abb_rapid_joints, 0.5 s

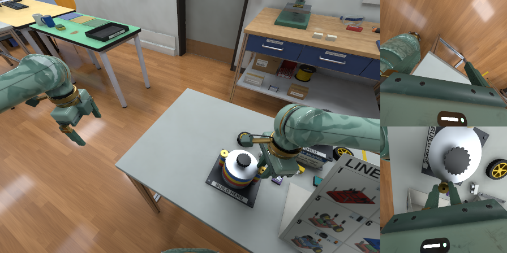R joints 78 57 -89 130 105 -102 12, 355 -219 112, -1 1 -100, 100 6 -1, 23. L joints 73 58 -67 97 115 -113 -20, 490 341 149, 1 0 -100, 100 -6 1, 110. Torso joints 336. Base. Head 0 50. Camera 144 1 568, 64 0 -77, 0 -100 0
T_ROB_R: MoveAbsJ [78.4,57.0,-89.4,129.8,105.0,-102.3,11.9], vmax, fine, tool0;
T_ROB_R: g_MoveTo 23.5;
T_ROB_L: MoveAbsJ [72.5,57.7,-67.4,97.3,114.8,-113.4,-19.6], vmax, fine, tool0;
T_ROB_L: g_MoveTo 110.0;
Set_torso [336.3];
Set_base [0.0,0.0,0.0];
Set_head [0.1,50.0];

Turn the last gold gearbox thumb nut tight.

T_ROB_R: MoveAbsJ [76.7,57.0,-87.4,129.7,105.6,-103.9,-15.4], vmax, fine, tool0;
T_ROB_R: g_MoveTo 38.5;
Set_base [-0.1,-0.1,0.0];
Set_head [-0.1,50.1];
